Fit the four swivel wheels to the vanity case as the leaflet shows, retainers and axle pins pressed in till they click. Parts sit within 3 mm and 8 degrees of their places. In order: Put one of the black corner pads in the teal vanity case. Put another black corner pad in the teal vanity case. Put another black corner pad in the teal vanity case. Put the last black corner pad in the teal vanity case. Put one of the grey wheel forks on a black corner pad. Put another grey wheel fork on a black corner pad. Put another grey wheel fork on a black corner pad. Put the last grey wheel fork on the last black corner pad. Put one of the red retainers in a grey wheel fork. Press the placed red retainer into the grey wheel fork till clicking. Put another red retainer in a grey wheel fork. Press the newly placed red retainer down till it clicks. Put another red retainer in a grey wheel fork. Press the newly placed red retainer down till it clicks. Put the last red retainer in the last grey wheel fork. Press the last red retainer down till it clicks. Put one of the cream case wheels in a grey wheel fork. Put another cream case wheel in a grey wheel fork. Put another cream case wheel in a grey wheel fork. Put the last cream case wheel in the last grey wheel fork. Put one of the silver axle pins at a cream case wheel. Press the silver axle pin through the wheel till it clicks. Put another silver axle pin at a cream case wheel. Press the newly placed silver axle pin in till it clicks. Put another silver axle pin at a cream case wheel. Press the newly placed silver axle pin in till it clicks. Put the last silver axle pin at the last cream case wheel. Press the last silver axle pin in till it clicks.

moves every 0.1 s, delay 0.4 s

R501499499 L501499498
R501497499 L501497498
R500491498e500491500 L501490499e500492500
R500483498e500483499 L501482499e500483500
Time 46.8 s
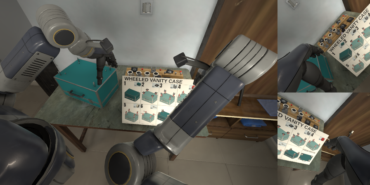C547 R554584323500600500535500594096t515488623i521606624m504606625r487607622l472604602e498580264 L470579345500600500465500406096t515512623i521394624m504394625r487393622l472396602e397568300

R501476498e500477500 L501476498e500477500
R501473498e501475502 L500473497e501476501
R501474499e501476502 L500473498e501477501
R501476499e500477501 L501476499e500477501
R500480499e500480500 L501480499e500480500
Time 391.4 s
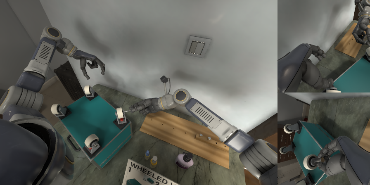C547 R494625332409513461481571568006t516534624i525555626m505554625r490543556l478542551e594601271 L444604373522590463414500448062t515492624i524415625m507415626r490460566l479461560e406581307

hold
Rt500509498i499494498m500496498
Rt500501500i500499500m500499500
R500500498t500499500i500502500m500502500
Rt500498500i499503500m500503500
Rt500497500i499504500m500504500
Rt500492500i500511500m500511500r500499502l500499501
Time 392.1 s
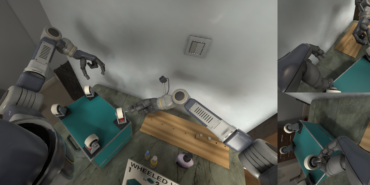C547 R493625332409513461481571568007t515533624i524555626m505554625r490543556l478542551e594601271 L444604373522590463414500448062t515492624i524415625m507415626r490460566l479461560e406581307

Rt500485500i500518499m500519500r500497503l501497503
R501499499t500479500i500522499m500524500r500498506l500499504
Rt500477500i500523499m501524500r500499504l500499503
Rt500486500l500501504
Rt500494500r500500502l501499504
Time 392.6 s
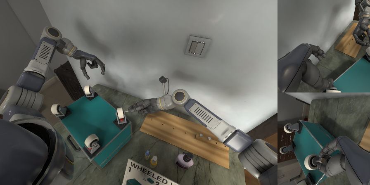C547 R493625332409513461481571568014t515529624i523560626m505558626r490543556l478542551e594601271 L444604373522590463414500448062t515492624i524415625m507415626r490460566l479461560e406581307

Rl501499504
Rr500500502
Rr500500502
R503497500501499500500r500500502
R508493502502498500500r500500502
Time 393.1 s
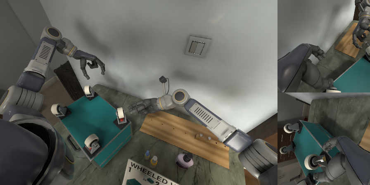C547 R493625332409513461481571568072t515503624i523590625m506590626r490540562l478540557e594601271 L444604373522590463414500448062t515492624i524415625m507415626r490460566l479461560e406581307

R509490503506494499500
R506491502512488499500
R500492501517483499500
R497492500519480499500
R496491499520479499500e486488516
R496490499521479499500e486486517
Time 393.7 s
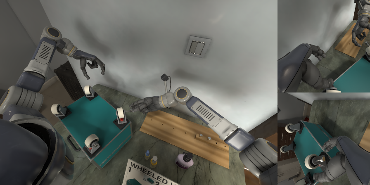C547 R496623333411515458479568570072t515503625i523591625m506590626r490540565l479539560e594600272 L444604373522590463414500448062t515492624i524415625m507415626r490460566l479461560e406581307

R496490499521479499500e484487516
R496491498520479499500e483486515
R495492497520479499500
R495492497520479499500
R494493497521480499500
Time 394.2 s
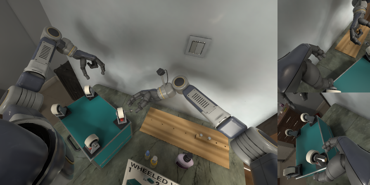C547 R495619333431536437452543577072t515503625i523591625m506590626r490540566l479539560e587595279 L444604373522590463414500448062t515492624i524415625m507415626r490460566l479461560e406581307

R494493496521480499500
R494493495520479499500
R494493496520479499500
R493494495520479499500
R492495494520479499500e489486506
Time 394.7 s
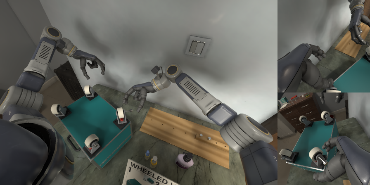C547 R493616333457562434425516564072t515503625i523591625m506590626r490540566l479539560e579588286 L444604373522590463414500448062t515492624i524415625m507415626r490460566l479461560e406581307

R492495493521479499500
R492496493521479499500
R492496493520479499500
R492497493520480499500
R492497493520480499500
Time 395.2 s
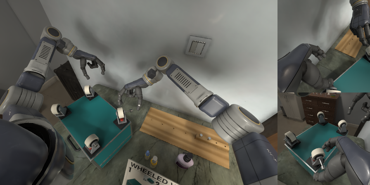C547 R490614331482585450405499532072t515503625i523591625m506590626r490540566l479539560e572581290 L444604373522590463414500448062t515492624i524415625m507415626r490460566l479461560e406581307

R492498492518481499500
R493498493515484499500e496492502
R496499495511489500500
R498499497507493500500
R500500498503497500500
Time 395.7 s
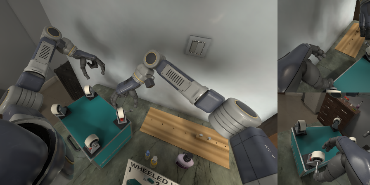C547 R486613330498598482400496492072t515503625i523591625m506590626r490540566l479539560e568577292 L444604373522590463414500448062t515492624i524415625m507415626r490460566l479461560e406581307

hold
R501499498
hold
Rm500499499
Rt500497500i498504501m499487497
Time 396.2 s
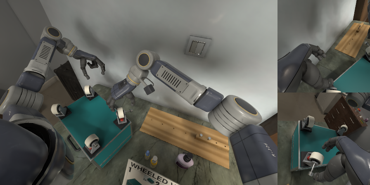C547 R484613329500600500404500473072t515503625i523591625m506590626r490540566l479539560e567575292 L444604373522590463414500448062t515492624i524415625m507415626r490460566l479461560e406581307

Rt500491500i495510500m499466482
Rt500487499i493513499m499460463
Rt500489498i494510498m501469455
Ri498505499m501487469
Rt500497499i498501499
Ri499500500m500499496
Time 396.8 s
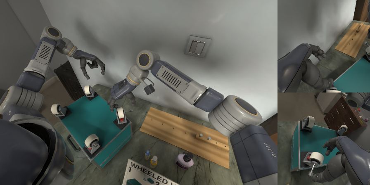C547 R484613329500600500404500473070t515497625i520598625m505565615r490540566l479539560e568575292 L444604373522590463414500448062t515492624i524415625m507415626r490460566l479461560e406581307

Rm500500498
hold
hold
R501505499t500505502i500495502
R501512499
R500518499t500505501i500499500
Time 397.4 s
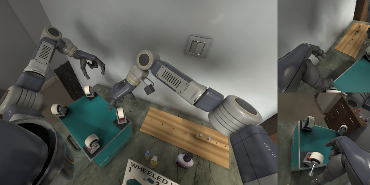C547 R484613329500600500404500473072t515488623i515606624m506544575r490540566l479539560e568575292 L444604373522590463414500448062t515492624i524415625m507415626r490460566l479461560e406581307

R500520499i500499500
R501518499
R501514499
R501508499t500499500
R500502498
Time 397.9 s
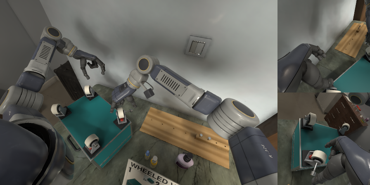C547 R484618329500600500404500473065t515492624i515601625m506544574r490540566l479539560e567578292 L444604373522590463414500448062t515492624i524415625m507415626r490460566l479461560e406581307

hold
hold
R501499498500501500500t500505500i500494500
Rt500513500i500486500
R501499499500501500500t500512500i500487500
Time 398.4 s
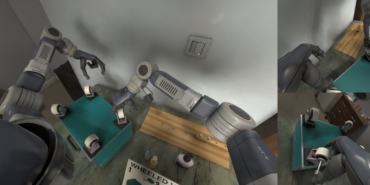C547 R484624329500600500404500473065t515493624i515601625m506544574r490540566l479539560e567582291 L444604373522590463414500448062t515492624i524415625m507415626r490460566l479461560e406581307

R501499499t500511500i500487500
Rt500505501i500493501
Rt501523500i501476499m500500497r500500498l500501498
R500499498t503544494i504457492r500500497l501500497
R499499498t504558485i506444483m500500497l501500497
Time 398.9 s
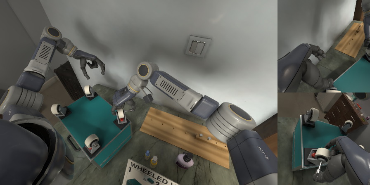C547 R484624329500600500403500474051t515501624i515591625m506544574r490540566l479539560e567582291 L444604373522590463414500448062t515492624i524415625m507415626r490460566l479461560e406581307

R499500498t503552485i506447482m500500497r500500497l501500497
R501500499t503547478i508442471m500500497r500500497
Rt502540483i507449479m500500497l500500498
R499499498t501532488i506455485m500500497r500500497l500500498
R497499497t500522494i504461491m500500497l500500498
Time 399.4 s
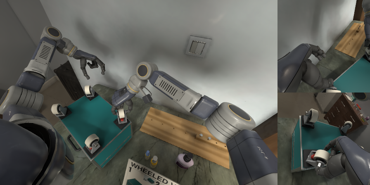C547 R483624329500600500403500474027t517520625i515581626m506544571r490540563l479539557e567582291 L444604373522590463414500448062t515492624i524415625m507415626r490460566l479461560e406581307

R496498498t499514497i505470495m500500497r500501497l500501498
R496499498t499498500i502497501m500499507r499500506l500500506
R497499498i502498501
hold
Rm500501503r500500502
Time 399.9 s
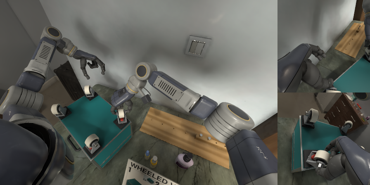C547 R482624328500600500403500474028t516519624i513580625m506544567r491540559l479539553e566582291 L444604373522590463414500448062t515492624i524415625m507415626r490460566l479461560e406581307

Rt500504500r500500502
R501499498500501500500i500496499r500500501
R501499498500505500500t500505500
R502499499500509500500t500506500i500495499
R503499499500511500500
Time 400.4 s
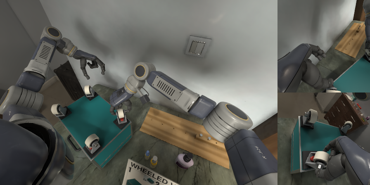C547 R481624328500600500403500474032t515514624i515579626m506543574r490540565l479539559e565582291 L444604373522590463414500448062t515492624i524415625m507415626r490460566l479461560e406581307

R502499498500512500500t500507500
R502499498500513500500
R502499498501514500500t500508499i500494499
R503499498501515501500t501508499
R503499498500515501500e511498498
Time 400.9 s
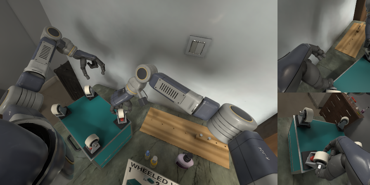C547 R482624328500600500401500488032t515514625i515578625m506544574r490540566l479539559e568582291 L444604373522590463414500448062t515492624i524415625m507415626r490460566l479461560e406581307

R503499498500515500500t501509499i500493500
R502499498500516500500
R502499498500516500500t501509499
R503499498500516500500i501492499
R503499498500516500500t501509499i501491499
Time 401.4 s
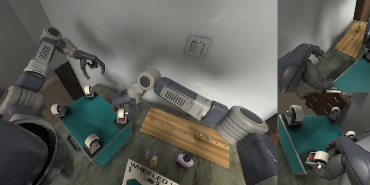C547 R483624328500600500401500515031t514515625i515579625m506544574r490540566l479539559e575583289 L444604373522590463414500448062t515492624i524415625m507415626r490460566l479461560e406581307

R502499497500516500500
R502499497501515500500t501510499i501491499e504495500
R502499497501514500500i501490499
R502500497500513500500
R502499497500512501500t501511499
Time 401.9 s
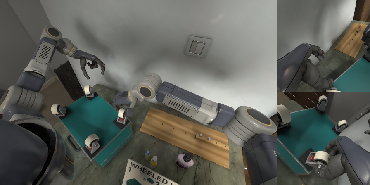C547 R484624328500600499410501544031t515515624i515579626m506544574r490540566l479539559e579582288 L444604373522590463414500448062t515492624i524415625m507415626r490460566l479461560e406581307

R502499497500511500500i501489499
R501500498500509500500
hold
R501499498500501500500t501512498i501488498
hold
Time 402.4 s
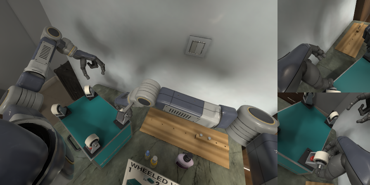C547 R485624327500600500424500565031t515515625i515579626m506544574r490540566l479539559e580581288 L444604373522590463414500448062t515492624i524415625m507415626r490460566l479461560e406581307

hold
Rt501505499i501495499
Rt500497500i500503500
Rt500495500i500506500
Rt499493500i500507500
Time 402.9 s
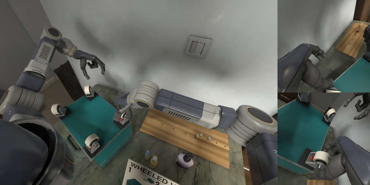C547 R485624327500600500428500569031t515515624i515578625m506544574r490540566l479539559e580581288 L444604373522590463414500448062t515492624i524415625m507415626r490460566l479461560e406581307

Rt500492500i500508500
Rt500493500i500506500
R500500499i500504500
hold
hold
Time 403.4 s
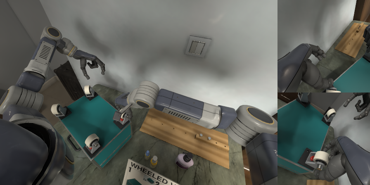C547 R485624327500600500428500569040t515509624i515585625m506544574r490540566l479539559e580581288 L444604373522590463414500448062t515492624i524415625m507415626r490460566l479461560e406581307

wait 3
R501497498
R501490498
R501481498e498487504
R500470498e499481505
R501462494e500481504
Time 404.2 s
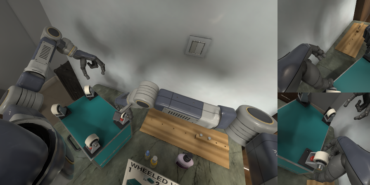C547 R485624327500600500428500569048t515504624i515590625m506544574r490540566l479539559e580581288 L444604373522590463414500448062t515492624i524415625m507415626r490460566l479461560e406581307

R504458485e504480502
R507458477e505479501
R507462475e506481500
R506468477e504483500
R505476482
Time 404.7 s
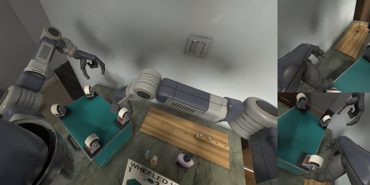C547 R485610325500600500428500569048t515504624i515590625m506544574r490540566l479539559e580574290 L444604373522590463414500448062t515492624i524415625m507415626r490460566l479461560e406581307

R503485488
R501493494
hold
hold
R510499498 L510502495501501500500t500498500i500502500m500502500
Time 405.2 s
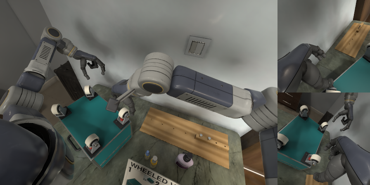C547 R488593314500600500428500569048t515504624i515590625m506544574r490540566l479539559e582565290 L444604373522590463414500448062t515492624i524415625m507415626r490460566l479461560e406581307

R522500498500501500500 L520505491503502501500t500495500i500505500m500505500
R536501498500502500500 L533509487504502502500t500495500m500505500
R547501497500502500500e538508479 L543513484505503502500t500495500i500505500m500505500
R554501497500502500500e543509472 L550515482506504501500t500496500i500504500m500504500e505521495
R557502497500502500500e543512467 L553516480507505501500i500502500m500502500e507519496
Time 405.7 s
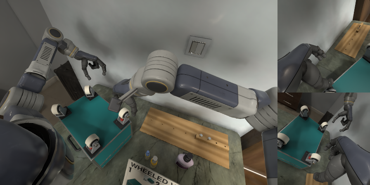C547 R489592314500600500428500569048t515504624i515590625m506544574r490540566l479539559e584564289 L446604372522591464414500449061t515491624i524415625m507415626r490460566l479461560e406582307

R558502497500503500500e540514463 L554517480507505502500t500488498i499506499m500507498r500500498l500500498e510518499
R558502498500503499500e536514460 L554517480507504502500t500497500i499503500m500503500r500501500l500500499e513517501
R558502498500502499500e531515459 L554517480507504502500t501487498i499508499m500507498r500500498l500499498e515515503
R559501497500502500500e527515457 L554516480507504502500t500505501i500498501m500497501r500500501l500500501e516513505
R559502497500503500500e523515457 L554517479506505501500e518511508
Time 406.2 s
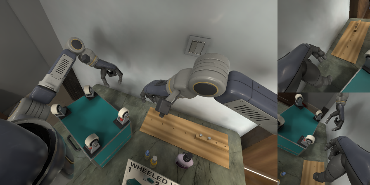C547 R514593313500600500430500572048t515504624i515590625m506544574r490540566l479539559e604569277 L468612365517594472411502455048t515485624i524422625m506422626r490460566l479461560e408592304

R559502497e518513459 L554517480507505501500i501495500e520509510
R558502498500502499500e513511462 L553517480507504502500r500500501e523507512
R558502498500503499500e509510465 L553517480507504502500e526506513
R558502498499503500500e507509469 L553517480507504501500e528505513
R557501498500503500500e505507472 L553517480507505501500e531503515
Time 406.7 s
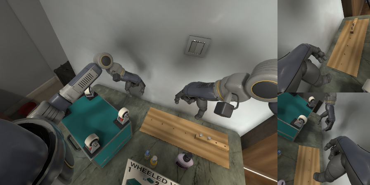C547 R546594313499600501434499575048t515504624i515590625m506544574r490540566l479539559e621577253 L497622355511598482407504463040t515480624i523425626m506424625r490460565l478461559e415600306

R557501498500503499500e503504476 L553517480507505502500e535502515
R557502498500502499500e502502481 L553517480507504502500e538501514
R554502497500502499500e502501485 L553517480507504501500e540500512
R549501497500502500500e502499489 L552518481507505501500e543499510
R537500498500502500500 L552517481507504502500e546498507
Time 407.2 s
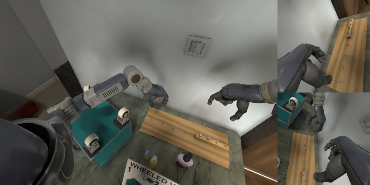C547 R581595312500600501438499579048t515504624i515590625m506544574r490540566l479539559e626583234 L529632345505600495404504473045t515483624i524423625m506423625r490460566l478461560e429602314

R524500499 L552517481507504502500e549497504
R512500499 L552517481507504501500e550496501
L551517481507504501500e551495497
L551517481507505501500e553494493
L551517482507505501500e554493488
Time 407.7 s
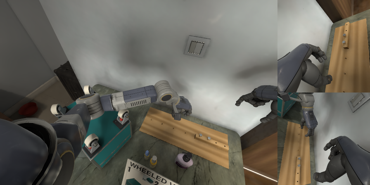C547 R606596312499600500441499581048t515504624i515590625m506544574r490540566l479539559e627584226 L558642335501600507402502481045t515483624i524423625m506423625r490460566l478461560e452602320

L549515483507504501500e552492484
L544513485506503501500e548491480
L533511488505502501500e538493481
L522507492503502500500e526495485
L510503497
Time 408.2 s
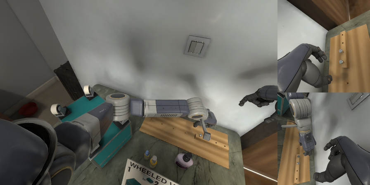C547 R608596312500600500441500581048t515504624i515590625m506544574r490540566l479539559e627583226 L587652325499598520400501491045t515483624i524423625m506423625r490460566l478461560e480599318

L502499500501500499500
hold
hold
hold
hold
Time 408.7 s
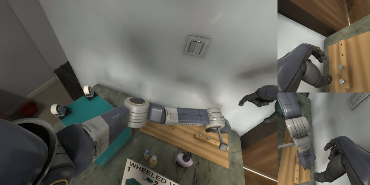C547 R608596312500600500441499581048t515504624i515590625m506544574r490540566l479539559e626583226 L601657321498597526400499494045t515483624i524423625m506423625r490460566l478461560e498595310

R498499500 L498499500
R497498500 L497499501
hold
hold
L498499499
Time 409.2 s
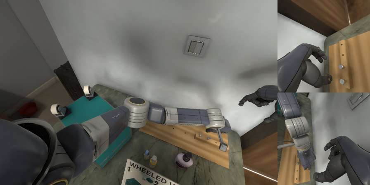C547 R608596312500600500441500581048t515504624i515590625m506544574r490540566l479539559e626583226 L601657321498597526400500494045t515483624i524423625m506423625r490460566l478461560e498596310

hold
L498503498t500494500i500504500m500505500
L499511495
L499519491i500504500m500505500
L499525489t500496500i500504500m500505500
L498526491t500496500i500504500m500505500
L498523494t500496500i500504500m500506500
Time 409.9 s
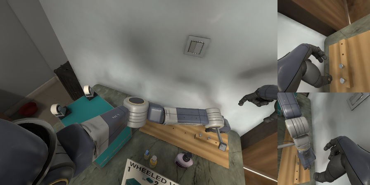C547 R608596312500600500441500581048t515504624i515590625m506544574r490540566l479539559e627583226 L600657321498597526400500494043t515482624i524424625m506424626r490460566l478461560e497596310

L498516498t500496500i500504500m500506500
L499508499t500496500i500504500m500506500
Lt500496500i500504500m500506500
Lt500495500i500504501m500506500
Li500504501m500506500
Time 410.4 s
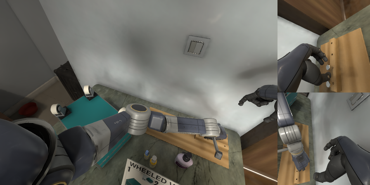C547 R608596312500600500441500581048t515504624i515590625m506544574r490540566l479539559e627583226 L600670317498597526400500494028t515475624i524430625m506433626r490460566l478461560e499601305

Lt499495500i500505500m500506500
Lt499500500i500507500m500501500
Li500507500
Li500507500m500500499
Li500507499
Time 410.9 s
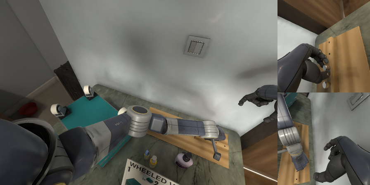C547 R608596312500600500441500581048t515504624i515590625m506544574r490540566l479539559e627583226 L600672317498597526400500494014t516469625i524436626m506442626r490460566l478461560e499601304

Lt501490498i499504498m500505498r500500499
Lt502481494i498507496m499509496r500500497l501500497
Lt503475491i497510496m499511495
Lt502481493i497509496m499509496r500500497
L498499499r500500497l501499497
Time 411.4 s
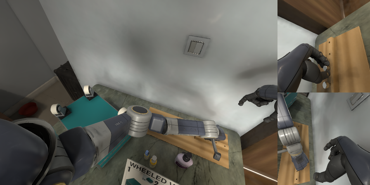C547 R608596312500600500441500581048t515504624i515590625m506544574r490540566l479539559e627583226 L600672317498597526400500494011t515470625i525445626m507442626r490460566l478461560e499601304

Lt502483494i497510496r500500497
L498496499r500500497
L498488499r500500497l500500498
L499481500
L499478500r500499498l500500498e500490508
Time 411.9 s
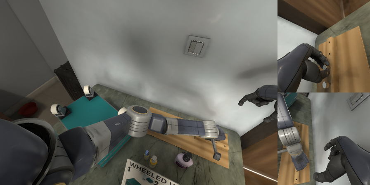C547 R608596312500600500441500581048t515504624i515590625m506544574r490540566l479539559e627583226 L600672317498597526400500494007t515466624i524444626m506444625r490460563l479461557e499602304

L497475501499499500500
L492470505498498499500
L483469511495496498500r499499499l500499499
L468474523491492495500t502482494i498511496m500510495
L456480532487489493500t502480492i497512495m500511494r499499499e450509521
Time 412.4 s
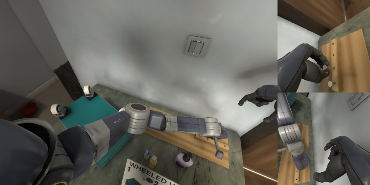C547 R608596312500600500441500581048t515504624i515590625m506544574r490540566l479539559e627583226 L600665317499597526400500494007t515466624i524444626m506444625r491460558l479460553e498599307

L451482536485488493500t502477491i497513494m499513493r500499499l500499499e447510516
L451482536485487493500t502476490i497514494e449511510
R499500499 L451482535486487493500r500499499e451511504
L451482534486487493500i497513495e454509500
L451482533486488493500e457508496
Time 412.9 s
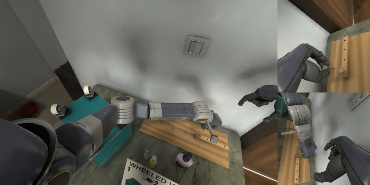C547 R608596312500600500441499581048t515504624i515590625m506544574r490540566l479539559e626583226 L588652326503599514402506482007t515466624i524444626m507444625r490458557l479459551e482600316

L449482532485488493500e460508494
L448482531485487493500e463508491
L447483528487487492500e465508488
L446482525489487492500e466508485
L445482523489486492500t503478492i496511495m500512494e469507484
